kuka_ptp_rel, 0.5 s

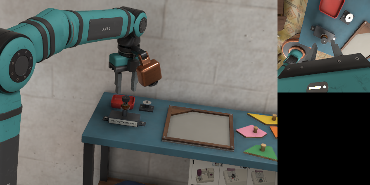R joints 39 2 99 0 79 121, 539 -390 125, 0 0 -100, 34 -94 0, 46. Camera -778 -137 787, 87 -20 -45, -18 -98 7

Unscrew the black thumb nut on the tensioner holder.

PTP_REL {A1 0.01, A2 0.25, A3 1.82, A4 -0.03, A5 -2.09, A6 38.26}
